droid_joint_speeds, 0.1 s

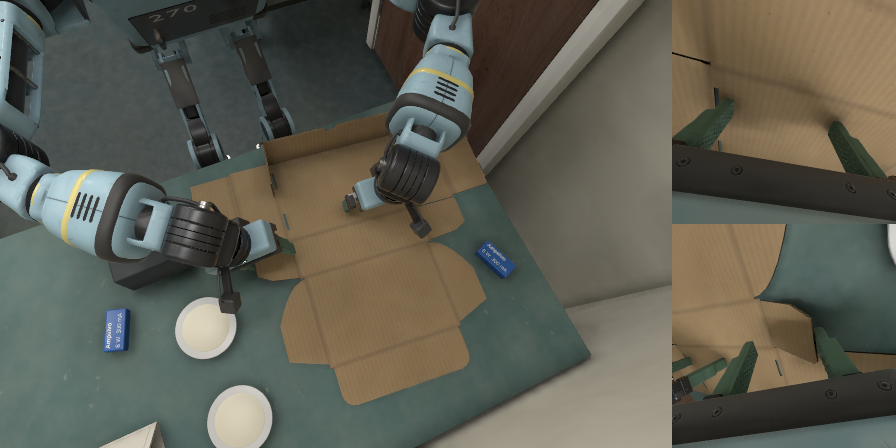R joints 120 23 -84 74 -82 75 -124, 622 -55 44, 4 38 -93, -11 -92 -38, 65. L joints 124 24 -94 68 -79 98 -140, 584 175 17, -25 2 -97, -7 -100 0, 109. Torso joints 303. Base. Camera 820 -53 738, -28 18 -94, 41 91 5

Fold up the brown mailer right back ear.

[-0.02, 0.03, 0.26, 0.02, 0.19, -0.15, -0.05, 0.41, 0.00, 0.00, 0.00, 0.00, 0.00, 0.00, 0.01, 0.00, 0.000, 0.000, 0.000, 0.00]
